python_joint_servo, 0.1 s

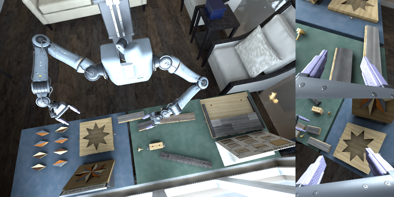R joints 49 134 -50 131 -40 44 -89, 294 -436 342, 35 45 -82, 56 -80 -20, 94. L joints 32 55 -60 124 -43 -7 -131, 352 48 90, 10 -78 -62, -99 -12 0, 79. Torso joints 433. Base. Camera 692 48 1331, -41 4 -91, 17 99 -4
right.servo_j([0.847, 2.344, -0.866, 2.294, -0.694, 0.773, -1.562])
right.gripper.move(0.094)
left.servo_j([0.563, 0.965, -1.045, 2.167, -0.743, -0.115, -2.290])
left.gripper.move(0.079)
torso.move(0.433)
base.move(0.000, 0.000, 0.000)

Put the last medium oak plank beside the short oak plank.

left.servo_j([0.525, 0.953, -1.067, 2.111, -0.703, -0.105, -2.365])
